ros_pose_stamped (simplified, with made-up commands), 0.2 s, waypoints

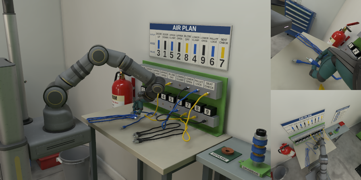R 423 -116 927, -31 6 -95, 22 98 -1, 2, tips 15 28 90, 16 47 91, 6 38 52. Base. Camera -341 -1123 1426, 58 77 -28, 80 -60 0
pose: {position: {x: 0.4228, y: -0.1156, z: 0.9267}, orientation: {x: -0.110, y: -0.981, z: -0.015, w: 0.161}}
gripper: {position: 0.0020}
thumb: {thumb_x: 0.0148, thumb_y: 0.0279, thumb_z: 0.0897}
index: {index_x: 0.0156, index_y: 0.0472, index_z: 0.0906}
middle: {middle_x: 0.0056, middle_y: 0.0379, middle_z: 0.0522}
base: {forward: 0.0000, left: 0.0000, turn_left: 0.000}

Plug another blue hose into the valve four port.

pose: {position: {x: 0.4407, y: -0.1069, z: 0.9513}, orientation: {x: -0.260, y: -0.953, z: -0.026, w: 0.152}}
gripper: {position: 0.0000}
thumb: {thumb_x: 0.0188, thumb_y: 0.0509, thumb_z: 0.0747}
index: {index_x: 0.0206, index_y: 0.0282, index_z: 0.0756}
middle: {middle_x: 0.0057, middle_y: 0.0379, middle_z: 0.0524}
base: {forward: 0.0000, left: 0.0001, turn_left: 0.000}
